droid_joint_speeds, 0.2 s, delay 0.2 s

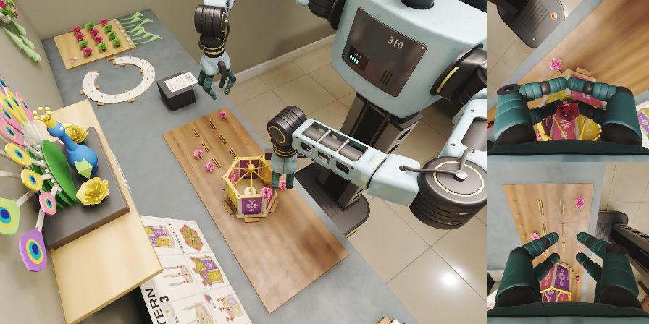R joints 106 70 -106 117 -86 86 46, 423 -287 210, 0 0 -100, -100 1 0, 25, tips 19 -20 131, 19 21 131, -19 21 131, -19 -21 131. L joints 87 26 -100 103 -92 83 127, 406 50 129, -7 4 -100, 65 76 -2, 0, tips 19 6 109, 19 -8 108, -19 -14 108, -19 14 108. Torso joints 734. Base. Camera 709 322 789, -30 -47 -83, -85 53 0

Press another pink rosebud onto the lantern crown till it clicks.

[0.00, 0.00, 0.00, 0.00, 0.00, 0.00, 0.00, 0.77, 0.000, 0.000, 0.000, 0.000, 0.000, 0.000, 0.000, 0.000, 0.000, 0.000, 0.000, 0.000, 0.00, 0.00, 0.00, 0.00, 0.00, 0.00, 0.00, 0.69, 0.000, 0.033, -0.001, 0.000, -0.015, 0.000, 0.000, -0.011, 0.000, 0.000, 0.013, 0.001, 0.000, 0.000, 0.000, 0.00]
